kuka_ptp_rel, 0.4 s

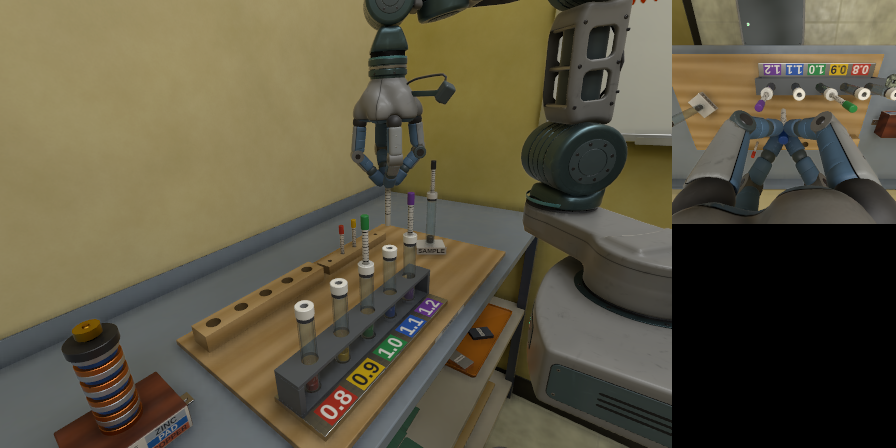R joints 42 -80 -5 107 1 78 -6, 425 71 281, 1 0 -100, 73 68 0, 8, tips 0 -14 155, 13 0 155, 0 12 155, -13 0 155. Torso joints 591. Base. Camera 131 575 424, 59 -72 -36, -78 -62 -6

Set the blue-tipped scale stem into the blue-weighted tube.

PTP_REL {A1 -2.85, A2 -3.17, A3 -1.14, A4 1.96, A5 0.17, A6 -0.86, A7 5.85}
GRIP(0.5)
